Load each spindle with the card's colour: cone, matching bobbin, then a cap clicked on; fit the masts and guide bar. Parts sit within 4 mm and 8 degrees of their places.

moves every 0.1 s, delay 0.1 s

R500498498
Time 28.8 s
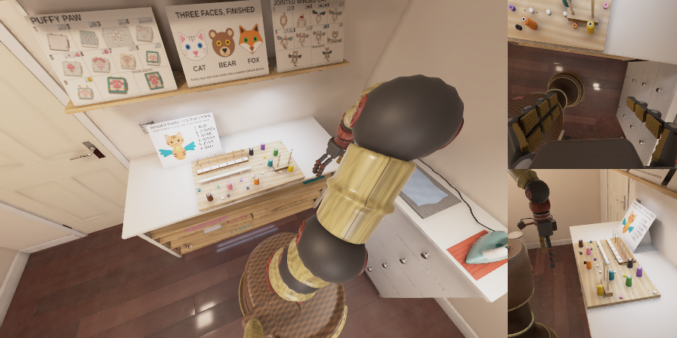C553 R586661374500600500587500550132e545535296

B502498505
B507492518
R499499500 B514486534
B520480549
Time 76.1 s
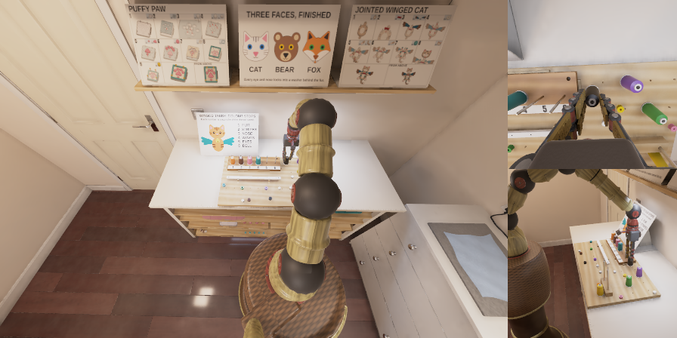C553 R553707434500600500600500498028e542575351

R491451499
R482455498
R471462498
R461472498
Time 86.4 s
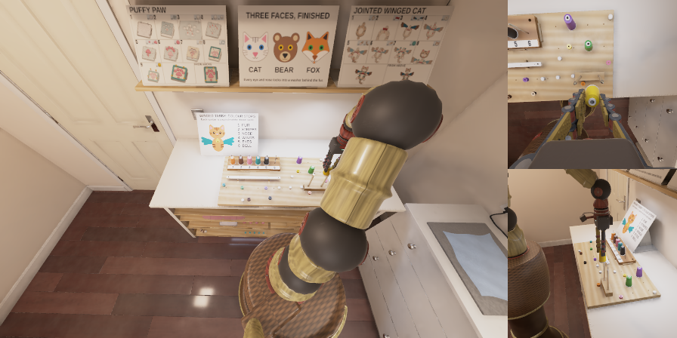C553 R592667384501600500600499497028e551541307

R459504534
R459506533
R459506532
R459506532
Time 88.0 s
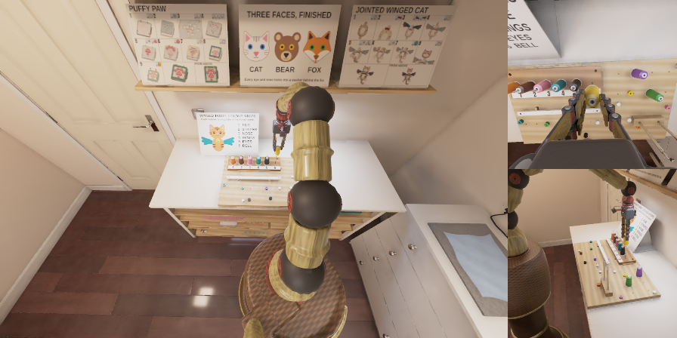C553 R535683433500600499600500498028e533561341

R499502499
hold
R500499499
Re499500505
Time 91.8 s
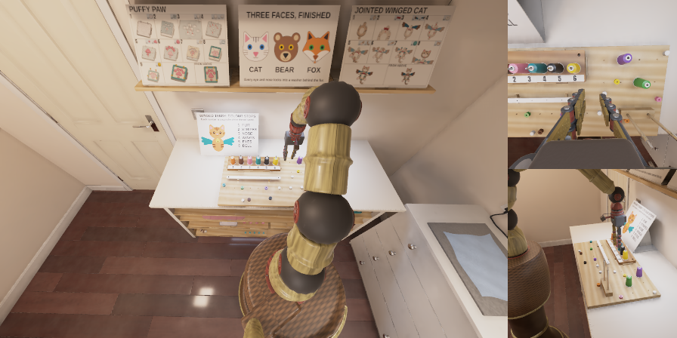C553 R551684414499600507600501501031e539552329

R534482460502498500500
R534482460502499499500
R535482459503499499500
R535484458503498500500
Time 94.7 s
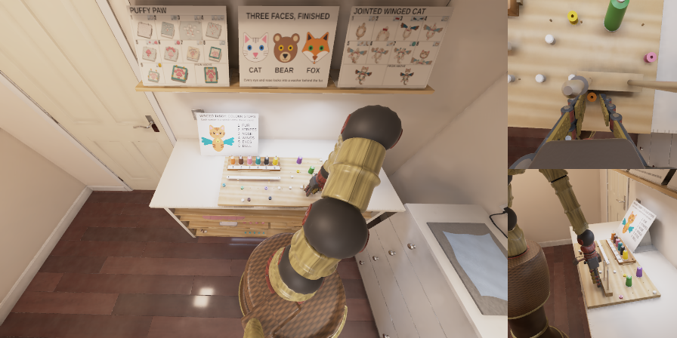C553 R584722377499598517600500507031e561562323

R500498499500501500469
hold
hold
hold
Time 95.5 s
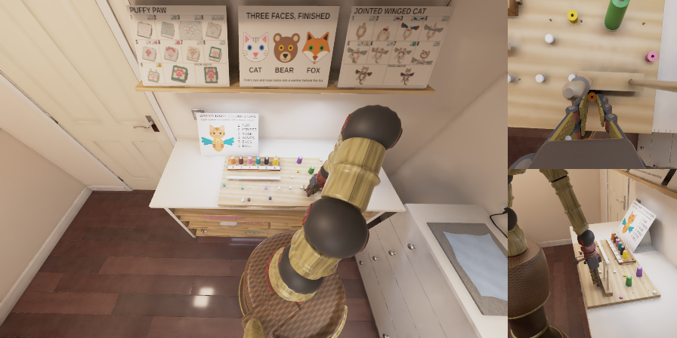C553 R584722377499599517600500506019e561561323

hold
hold
R501497500
R501489500
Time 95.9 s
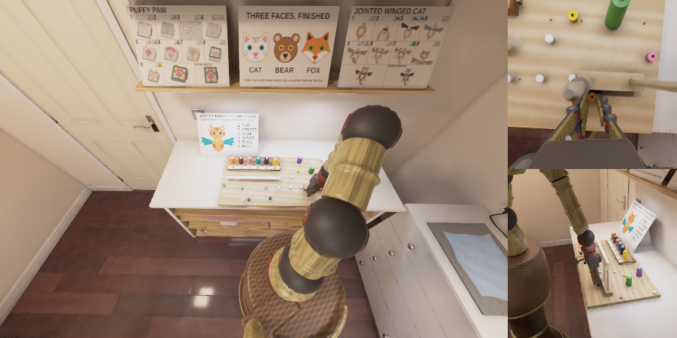C553 R583722377499599517600500506017e561561323

R500479500
R496465501
R488459503
R472465505
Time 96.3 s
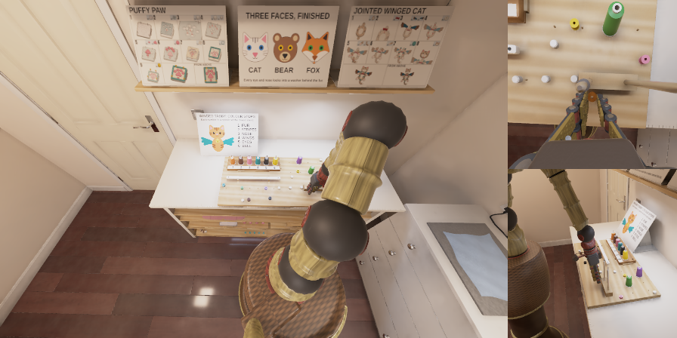C553 R583715377499598517600500506017e558556319

R457477510
R449487513500501500500
R447492513
R447492513
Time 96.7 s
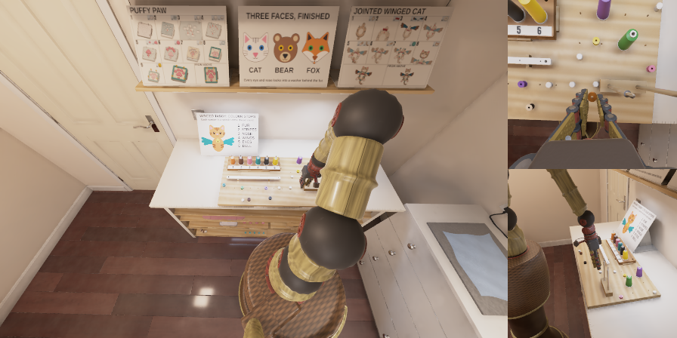C553 R565704383501598518600498505017e545548316

R446492512500501502500
R447492513
R447492515500501501500
R447492517
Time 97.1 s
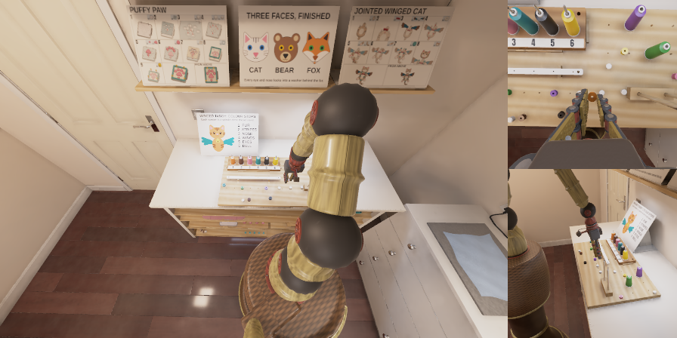C553 R545701388500598518600499504017e537547317

R448492518
R449492519500501501500
R449493520
R450492522501501501500
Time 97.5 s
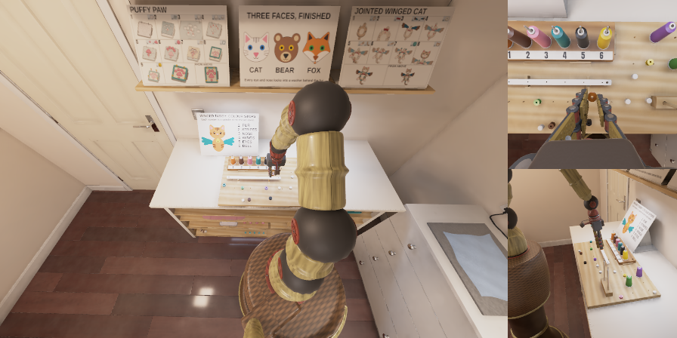C553 R520698398501599517600499502017e525548322

R451492523
R452492525500501501500
R453493526
R453492528
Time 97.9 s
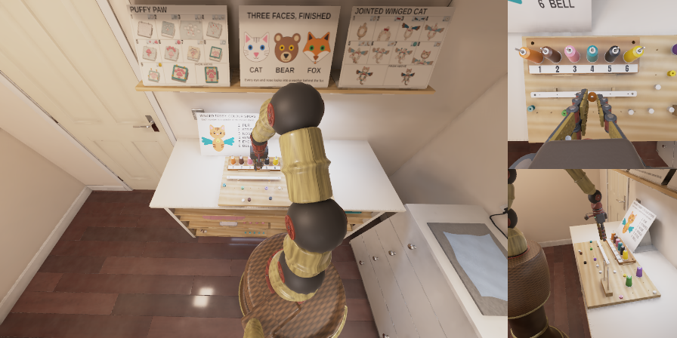C553 R502695408501599517600499501017e518551326

R454492529501501501500
R455492529
R457492529501501501500
R459492528
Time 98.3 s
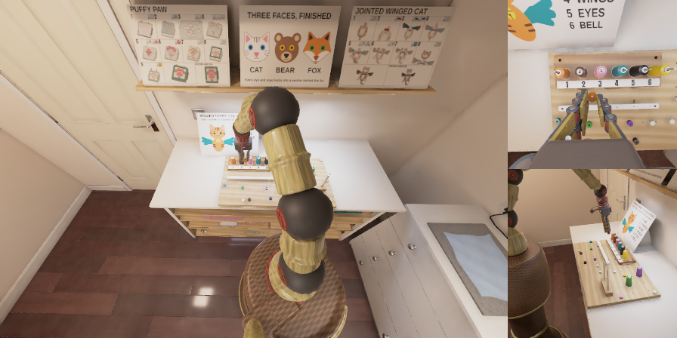C553 R482693420501599517600499499017e508557332

R463494525
R471499519501501501500
R480503513
R490505507
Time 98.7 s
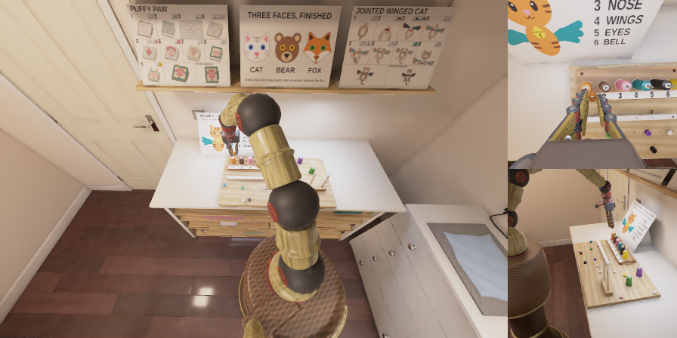C553 R465691432501599517600499497017e500565340

R496505502
R499504500
hold
R501500499
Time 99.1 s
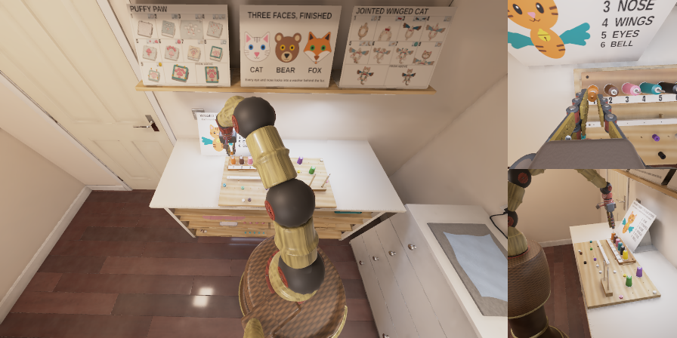C553 R463694433500598518600500498017e499567341

hold
hold
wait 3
R502498500
hold
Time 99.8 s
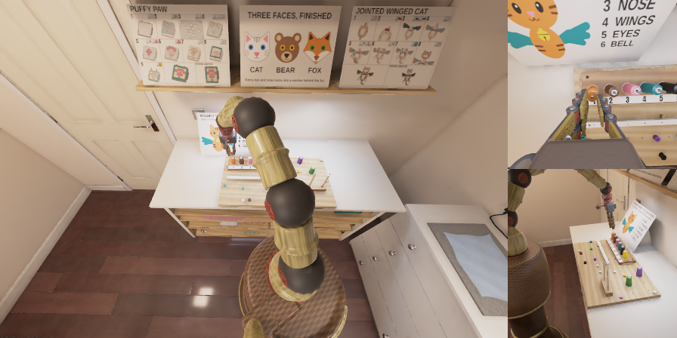C553 R463694433500598518600500498017e499567341

hold
hold
R501503498
R502508498
R502512498
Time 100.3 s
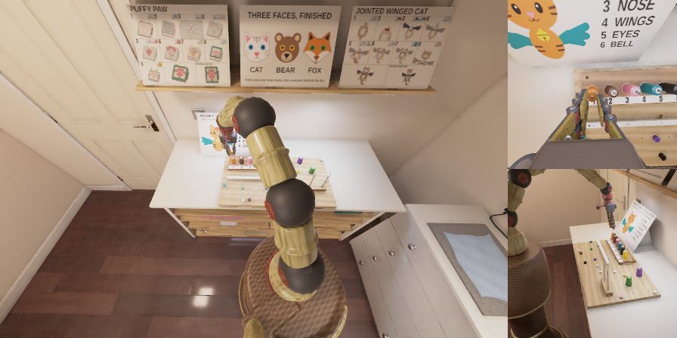C553 R463695434500598518600500498017e499568341

R501511500
R502512499
R502510499
R502504499
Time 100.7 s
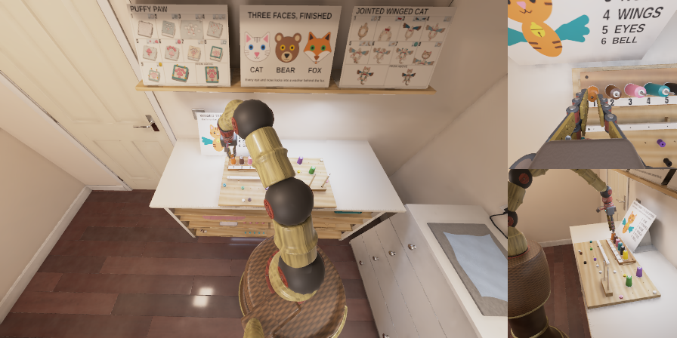C553 R463700434500598518600500498017e498570343

hold
hold
R502500498500500499513
hold
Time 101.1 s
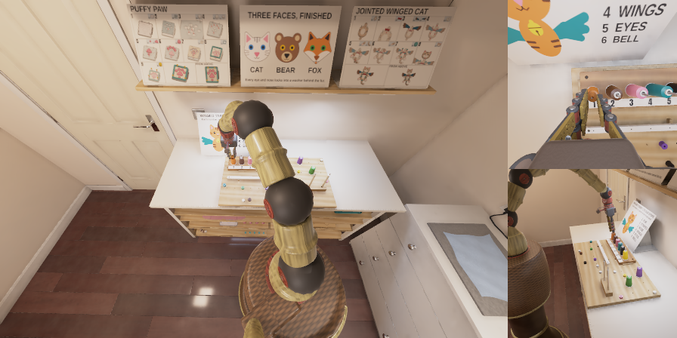C553 R463702434500598518600500498017e498571343

hold
R502500499499500500500
hold
hold
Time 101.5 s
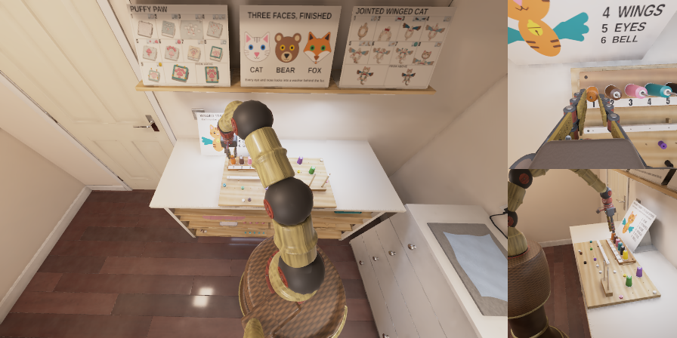C553 R464701434501598518600500498028e498571344

R500496498
R500488498
R503482494500503501500
R507484485499508501500
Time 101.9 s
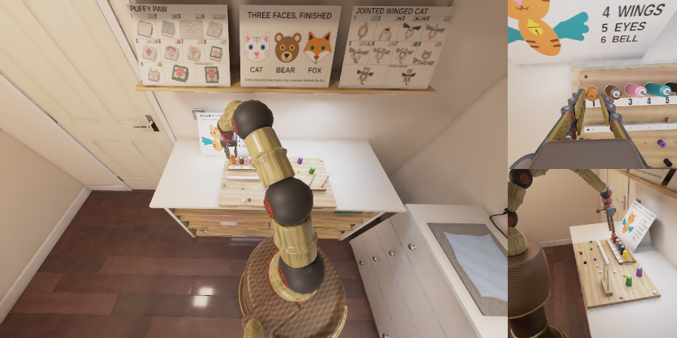C553 R464700433501598517600500498030e498570343

R512492475498512502500
R514502468498516503500
R516507466497518503500
R515508466497518502500
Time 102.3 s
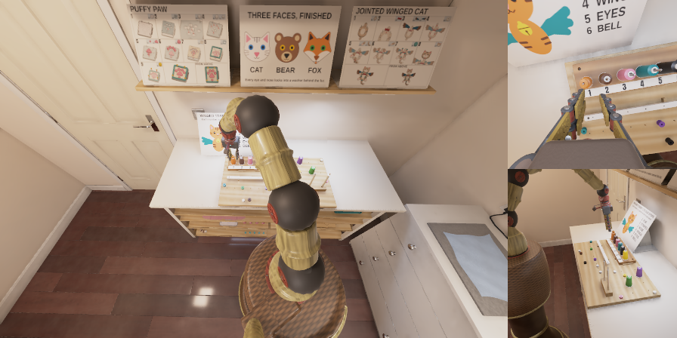C553 R467697424500599516598503481030e501564337

R515508466497518502500
R515509465497517502500
R516509465497517502500
R516508465497518501500
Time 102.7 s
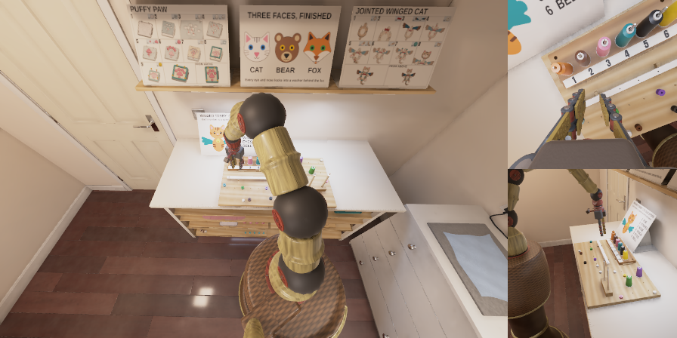C553 R474702409500599512589505455030e503559332

R516508465497518501500
R515508466497518501500
R516508466497518501500
R516508466497518501500
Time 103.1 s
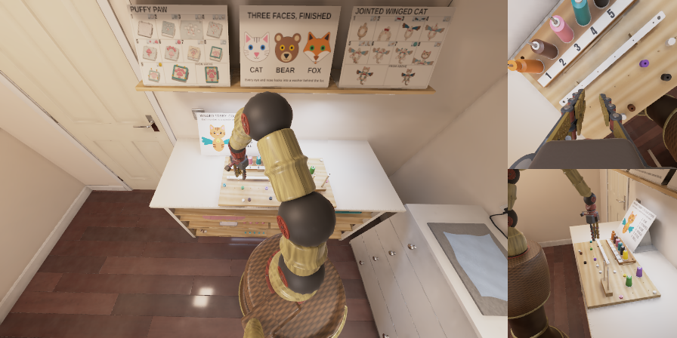C553 R480706393501600507571505430030e506556326

R516509465497518501500
R515509465497518501500
R514509467497517501500
R513509470497515500500
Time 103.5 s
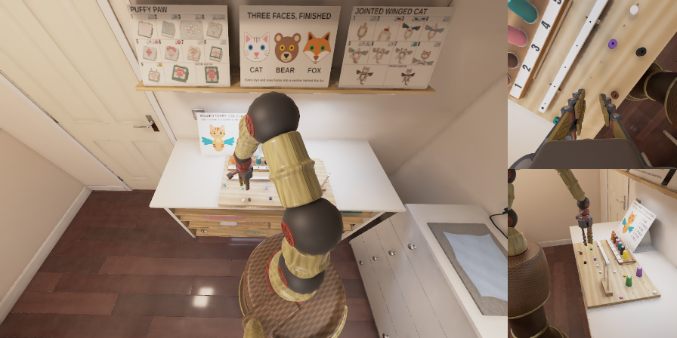C553 R487711378500600503550503413030e509554323

R511509475498512500500
R509508482499509500500
R507507488499506500500
R504506493499504500500
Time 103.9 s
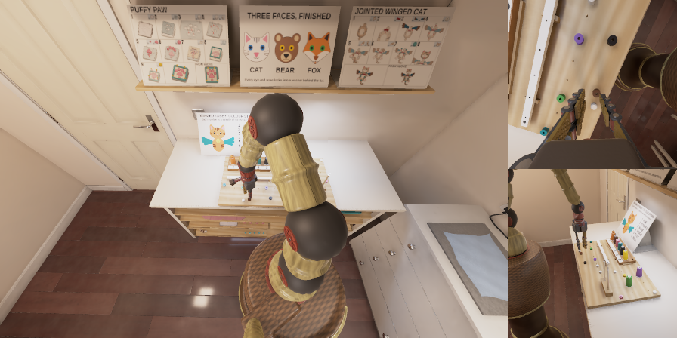C553 R490715370500600501536501407030e509554322

R502505496
R501502498
R501500499
hold
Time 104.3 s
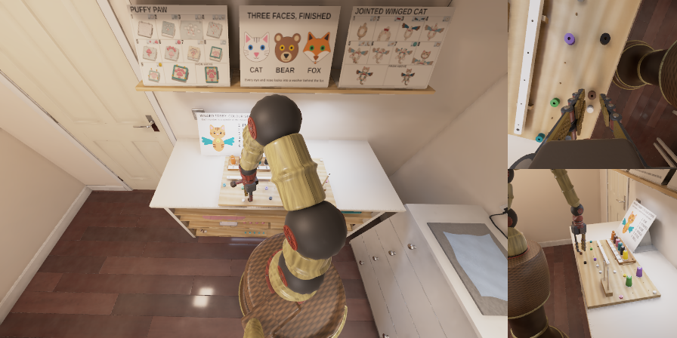C553 R491718368500600500532500405030e509555323

R501499499
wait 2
R501505499
R500511499
R500513499
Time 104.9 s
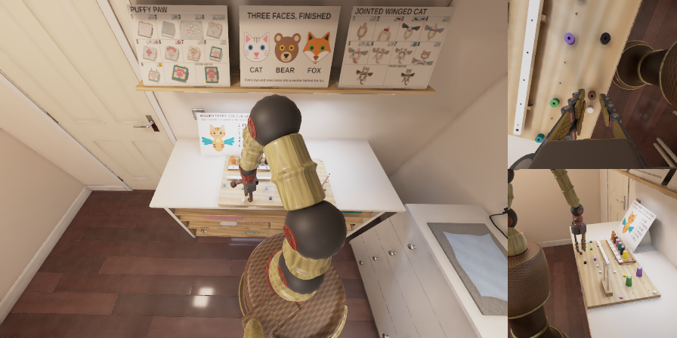C553 R491719368500600500532500405030e509556324

R501510500
R501504499
hold
R501498499
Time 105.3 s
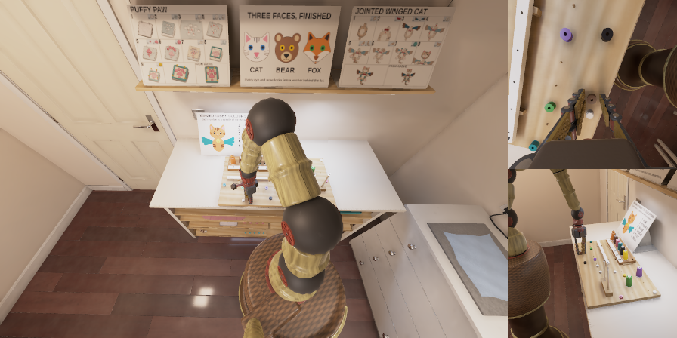C553 R491723367500600500532500405030e508559326

R501499499500500500470
R501499500
hold
hold
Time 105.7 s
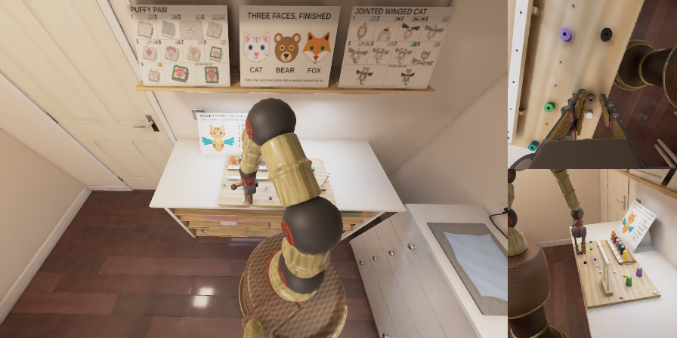C553 R491723368500600500532500405029e507559327

hold
hold
hold
hold
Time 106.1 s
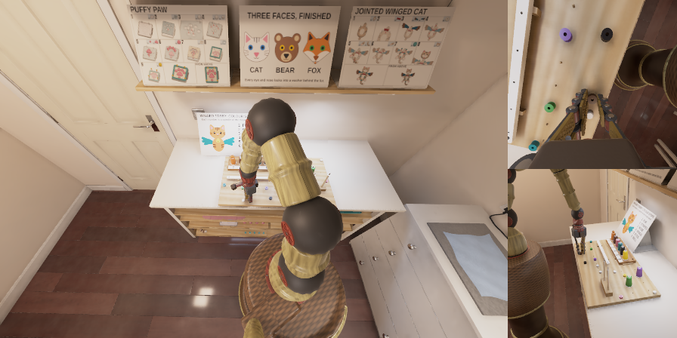C553 R491723368500600500532500405018e508559327

R500497500
R499492504500498500500
R499485509500495500500
R497481519500490500500
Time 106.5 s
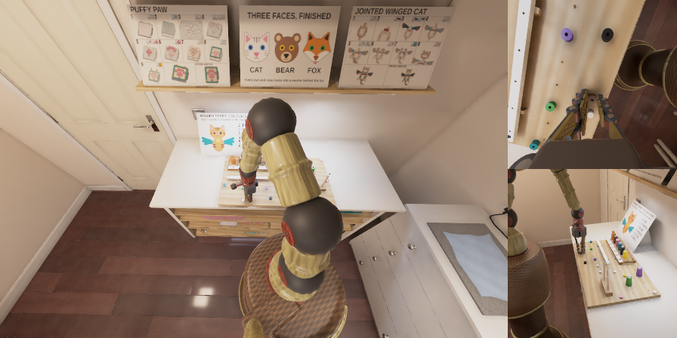C553 R491722368500600500533500406018e508559326

R495481527500486500500
R494482533500483500500
R494483535500481500500
R493482537500481501500
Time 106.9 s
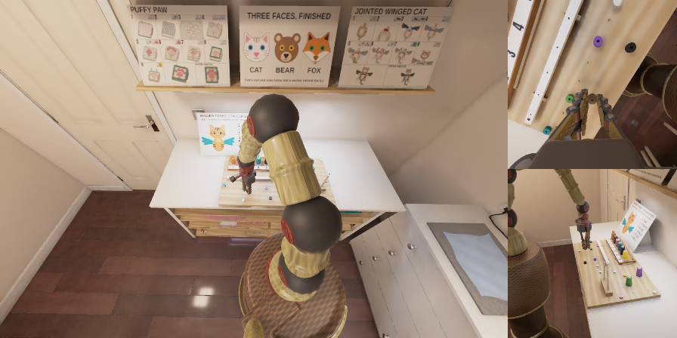C553 R489715379501600500551500414018e508557327

R493483535500481501500
R493483535501482500500
R493483535501482500500
R493483536500481500500
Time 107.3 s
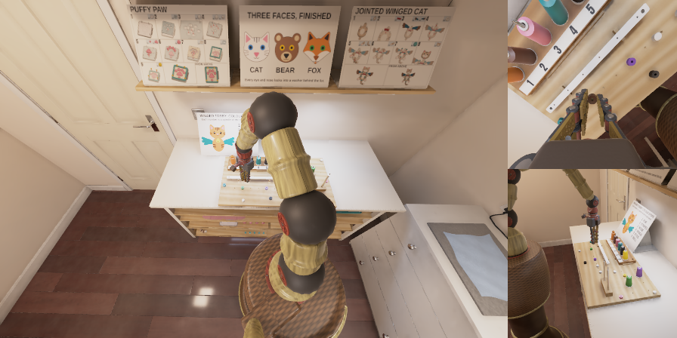C553 R485707397500600500576500434018e508559332

R493483536500481500500
R493483535501481500500
R493483535501481500500
R493483535501482500500
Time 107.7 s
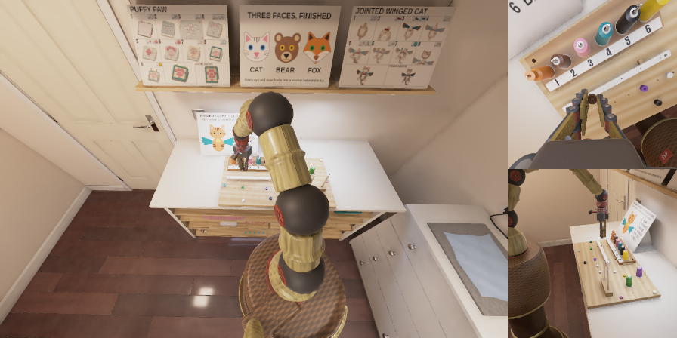C553 R482700413500600500591500459018e507562338

R493484535500482501500
R494485533500483501500
R495488530501484500500
R496493523501487500500
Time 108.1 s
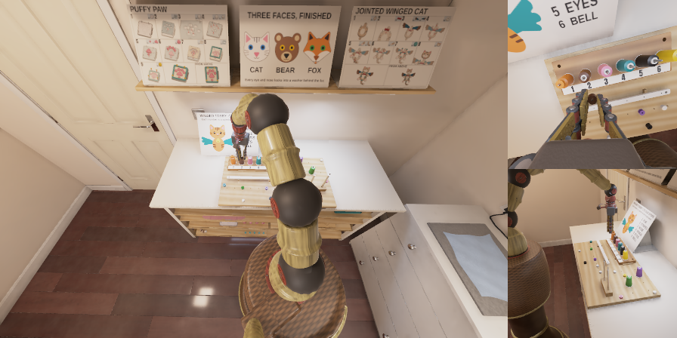C553 R479694428500600499599500484018e506568344

R496497516501491500500
R498501509501495500500
R499502505501497500500
R500502502
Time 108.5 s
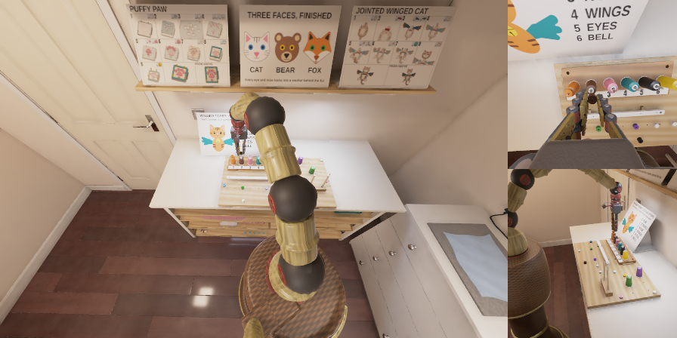C553 R478693434500600500600500496018e506571347

R500501500
hold
hold
hold
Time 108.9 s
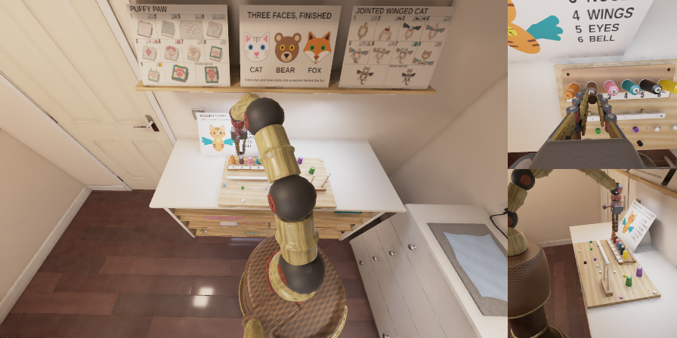C553 R478695435500600501600500497018e505572348

R500504499
R500509499
R500512499
R500512499
R500512499
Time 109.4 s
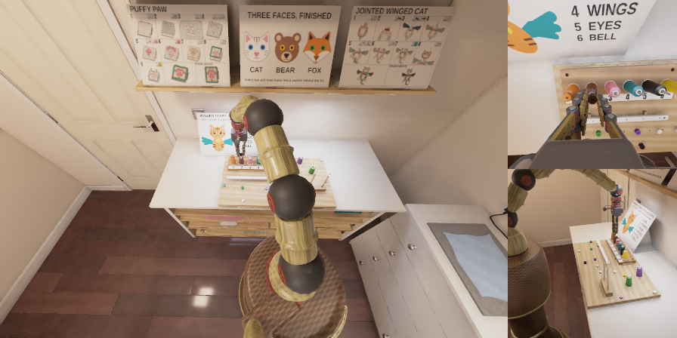C553 R478699435500600500600500497018e505574350

R501510499
R501505499
hold
hold
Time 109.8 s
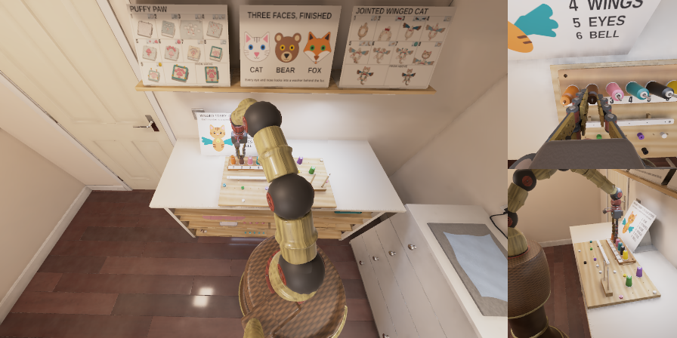C553 R478703435500600501600500497018e505576350

R500498499
hold
hold
hold
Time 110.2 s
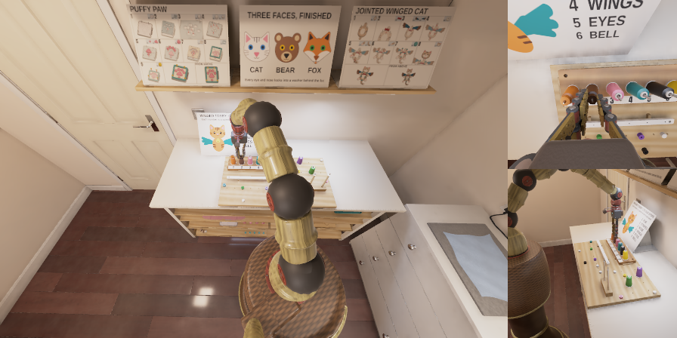C553 R477703435500600500600500497018e504576350

R501499499500500500513
hold
hold
hold
hold
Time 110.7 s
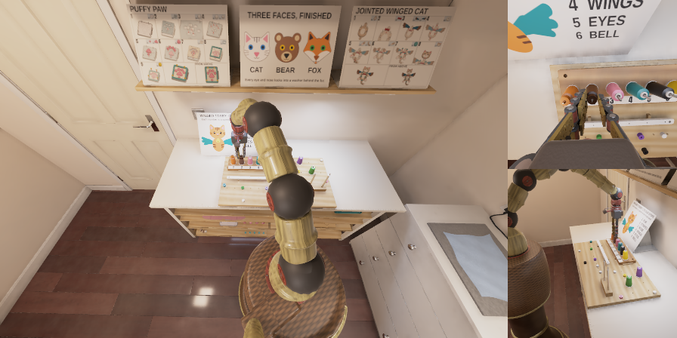C553 R478703435501600500600499497026e505576351

hold
R501494498
R501487498
R506479497
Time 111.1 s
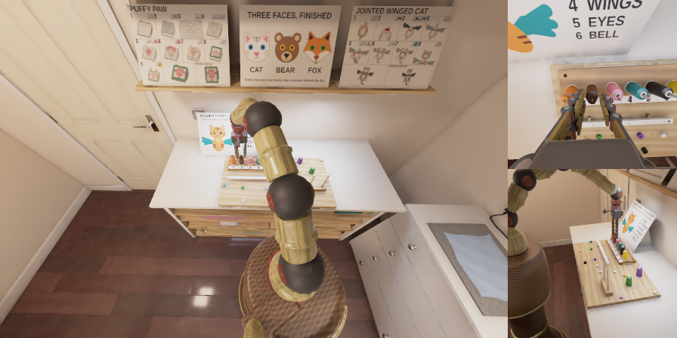C553 R478702435501600500600499497031e505576350

R517470495
R530469492
R543480488
R552495486
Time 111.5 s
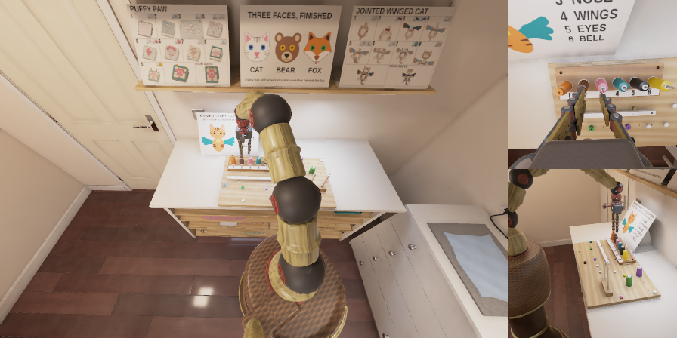C553 R487691433500600501600500497031e510568345

R554505486499500500500
R553508487
R552509486
R552508486
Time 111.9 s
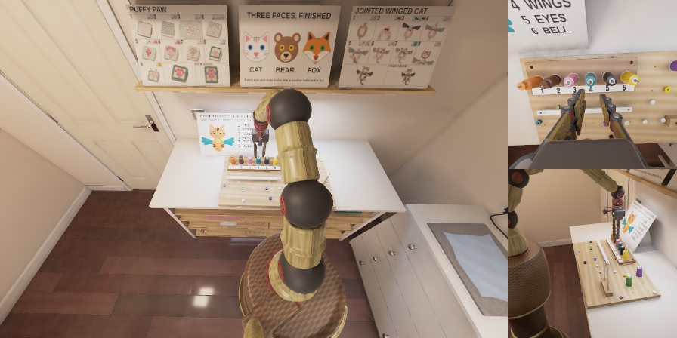C553 R510693427500600500600500497031e520563342

R553508485
R553508485
R552509485
R552509486
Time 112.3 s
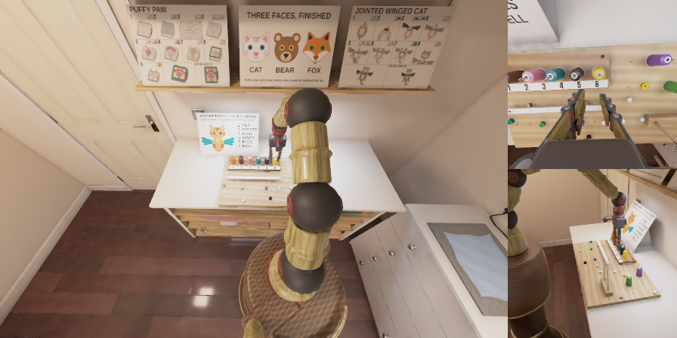C553 R533698421500600500600500497031e531561340

R552509486
R552508485
R552508485
R552508485
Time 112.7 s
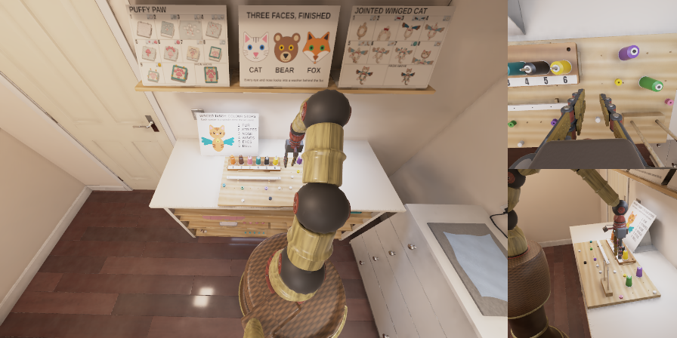C553 R558703415500600500600500497031e544562339

R552509486
R552509486
R552508486
R552508486500499500500
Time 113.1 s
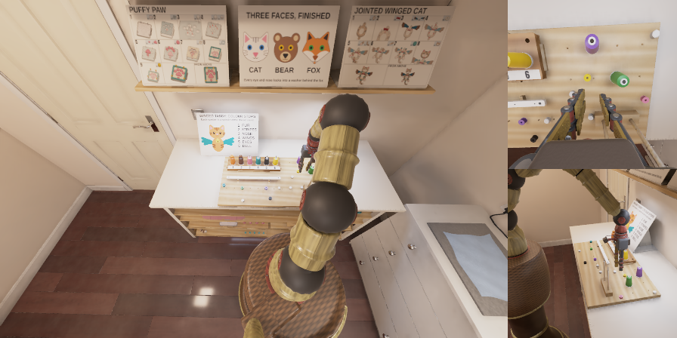C553 R578707409500600500600500497031e553564338

R552509486
R551509486500500499500
R547509487
R540509488
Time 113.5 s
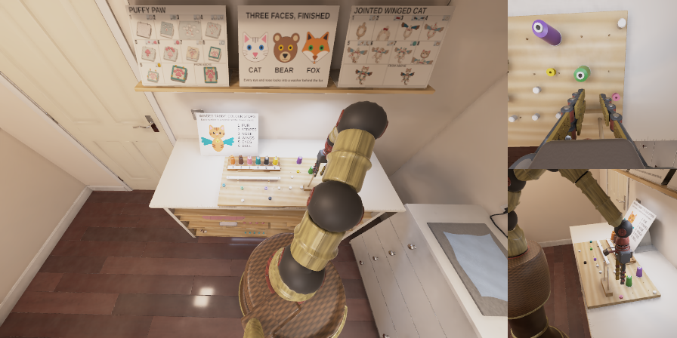C553 R600712404499600500600501498031e565568337

R531509491
R521508493
R512506496
R505504497
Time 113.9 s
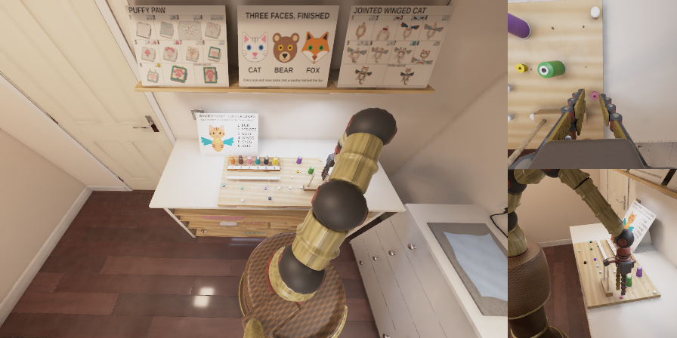C553 R613716401499600500600501498031e573573337

R501502498
R500501499
R500499499
hold
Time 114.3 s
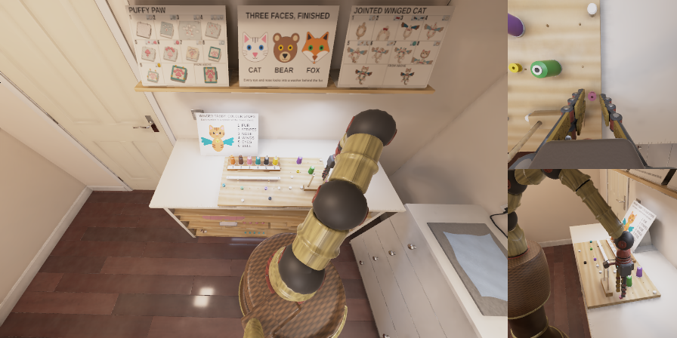C553 R614718400500600500600500498031e575574338

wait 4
R498498498
hold
hold
hold
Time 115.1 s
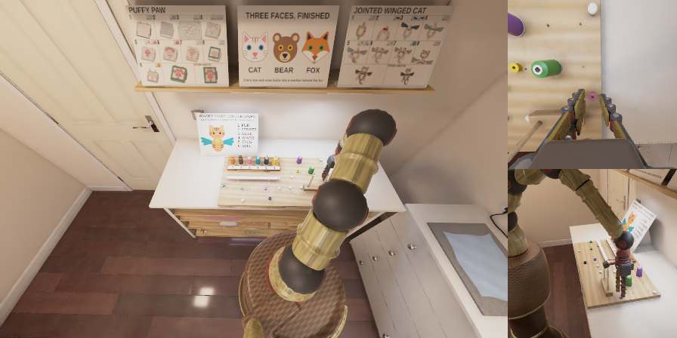C553 R613718400500600500600500498031e574574338

R500504497
R499510496
R499512496
R500508498
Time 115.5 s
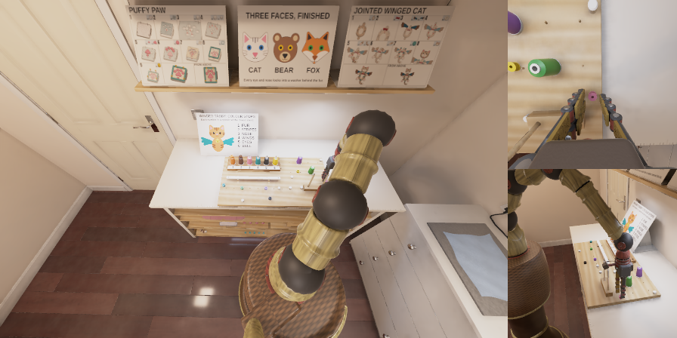C553 R613720400500600500600500498031e575575338

R500504498
hold
hold
R499497499501500500469
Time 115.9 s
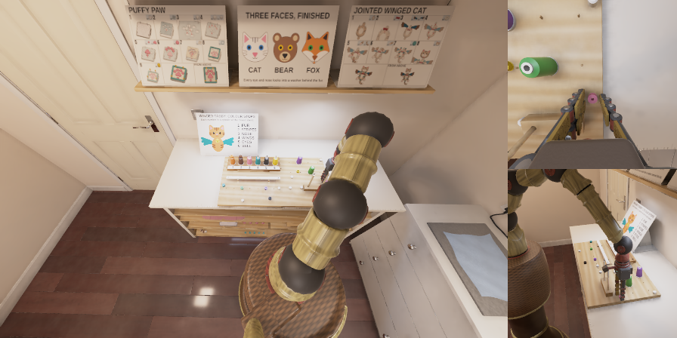C553 R613723399500600500600500498031e575577339

hold
R500498499500500500500
hold
hold
